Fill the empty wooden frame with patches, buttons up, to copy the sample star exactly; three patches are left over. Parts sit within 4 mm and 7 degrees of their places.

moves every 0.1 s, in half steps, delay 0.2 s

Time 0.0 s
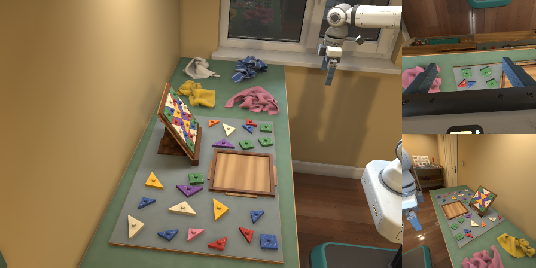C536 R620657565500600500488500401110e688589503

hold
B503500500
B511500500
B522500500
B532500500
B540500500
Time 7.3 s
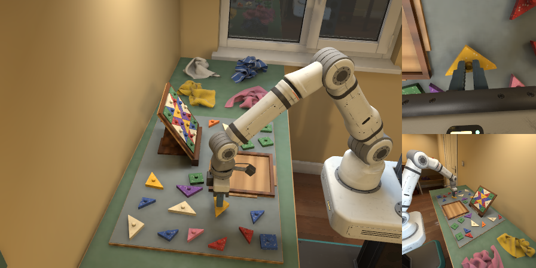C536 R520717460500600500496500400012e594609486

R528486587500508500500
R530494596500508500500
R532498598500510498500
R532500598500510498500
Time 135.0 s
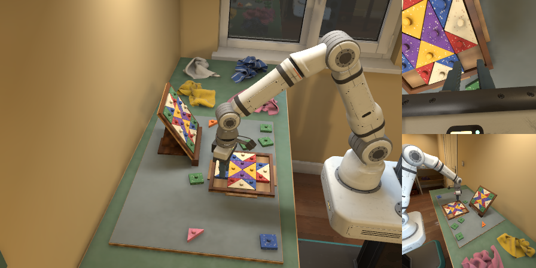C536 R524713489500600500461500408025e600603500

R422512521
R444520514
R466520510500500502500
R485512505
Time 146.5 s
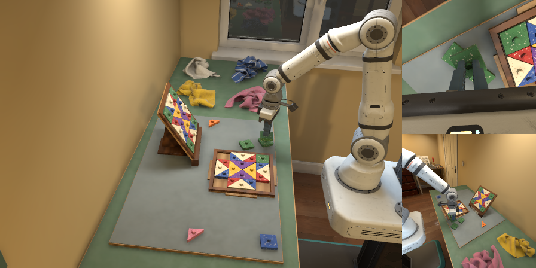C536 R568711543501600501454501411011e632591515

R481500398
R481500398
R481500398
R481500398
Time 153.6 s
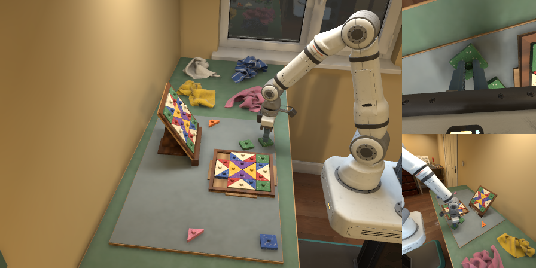C536 R570723553500600500471500404012e622595523

R461454478500510500500
R439470466500516500500
R423484456500520500500
R414492452498522500500
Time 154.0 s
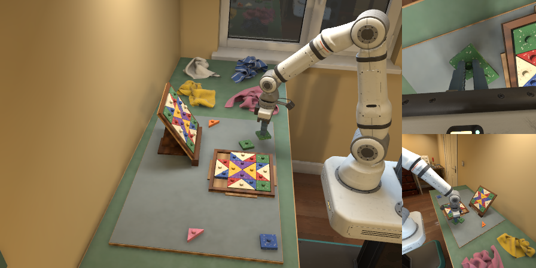C536 R565712550500600501465501406012e627593519

R410496450498524502500
R410500450500524502500
R412502448500524502500
R415508453500522502500
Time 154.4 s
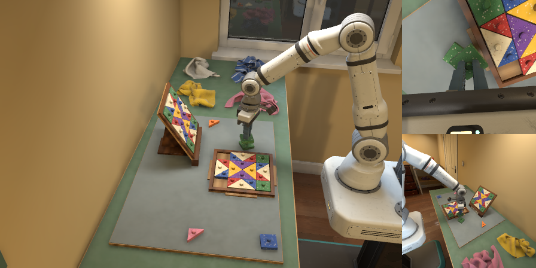C536 R546711539500600500450500414012e618595517

R426514459500520502500
R445520469500514502500
R463522479500510502500
R483516491
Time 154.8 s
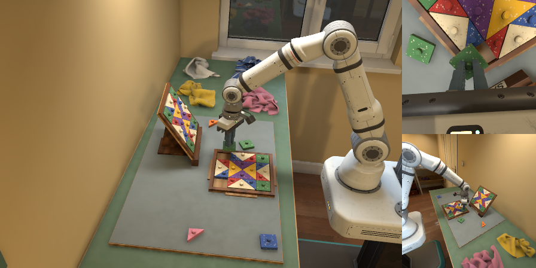C536 R529713529500600501437501423012e605600515

R496506497
R500500500
hold
hold
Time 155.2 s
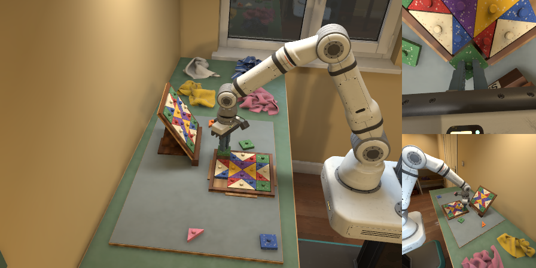C536 R526716527500600500434500425012e600603515

hold
R500512498
R498524498
R498526498
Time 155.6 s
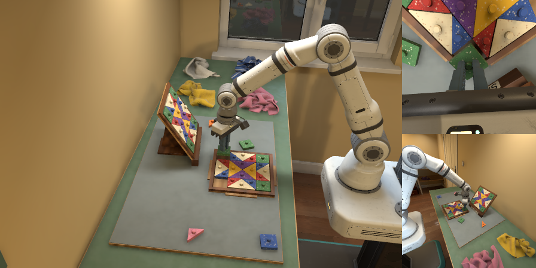C536 R526716527499600500434500425012e600603515

R500522498
R502516498
R500512498
hold
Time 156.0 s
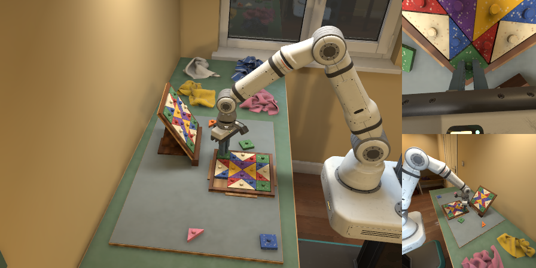C536 R526721527500600500434500424012e598605515

hold
R500502500498500498514
hold
R500502500500500500500
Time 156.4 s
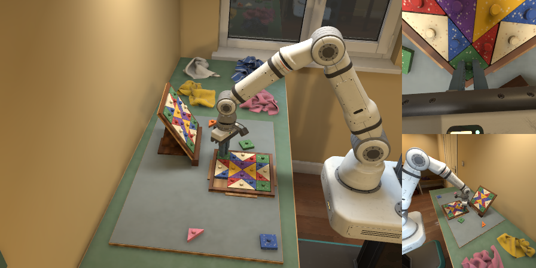C536 R526722527500600500434500424012e597605515

hold
hold
hold
R500496500
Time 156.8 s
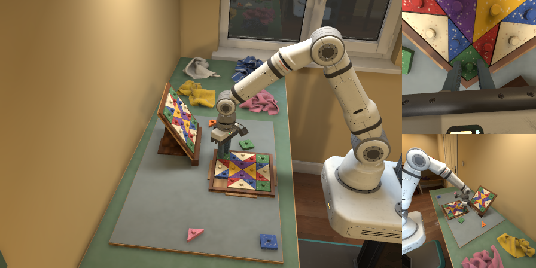C536 R526723527500600500434500424025e597605515

R500482500
R504466503500498500500
R519462516500488500500
R539466532500474500500
R559476550500460500500
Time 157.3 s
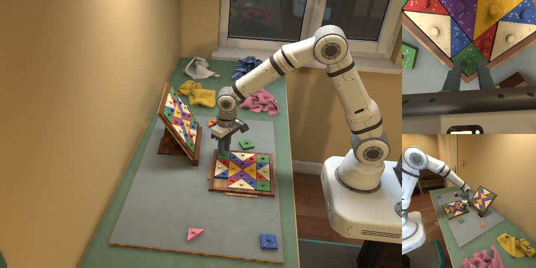C536 R526718527500600500436500423026e599604515

R574488561500450500500
R577500564500448500500
R572508559500452498500
R554514545500462498500
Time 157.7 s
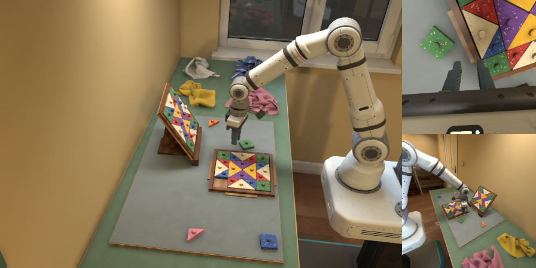C536 R540714539499600500463500407026e609599518

R535518531500474498500
R517514516
R505506505502496500500
hold
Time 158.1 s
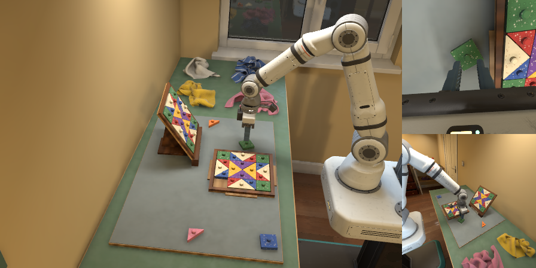C536 R550717547500600499487500401026e614597521

hold
hold
R500516500
R502532498
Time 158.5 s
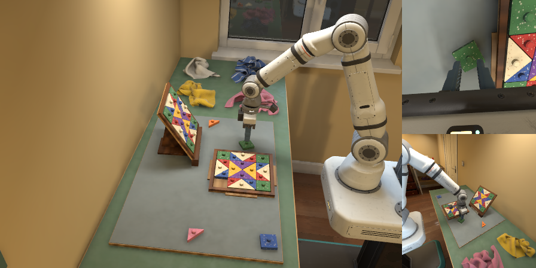C536 R550717548500600500488500401026e614597521

R500532500
R500522500
hold
hold
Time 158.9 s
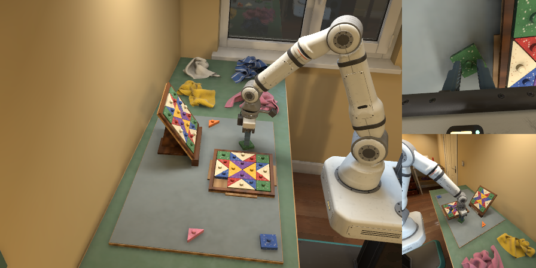C536 R550723548500600500487500401026e611599522

R500500500
hold
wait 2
R502500500500500500482
hold
